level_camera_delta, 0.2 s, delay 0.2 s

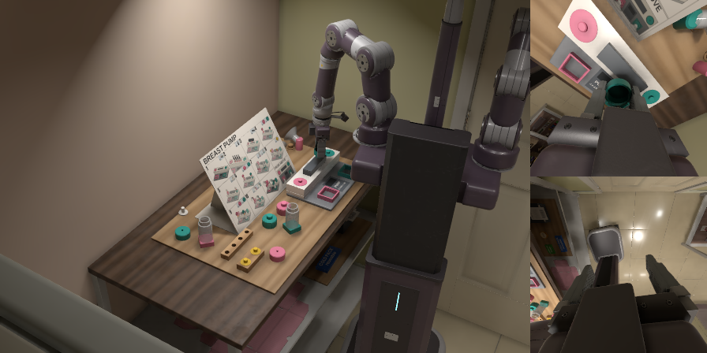R 796 1110 1756, 0 100 0, 93 0 -36, 94. L 205 1249 1911, 0 100 0, -7 0 100, 43. Base. Camera 2250, 0 58 81, 100 0 0

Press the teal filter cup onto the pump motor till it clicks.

R501500501 L501500501500500500490 B566510402
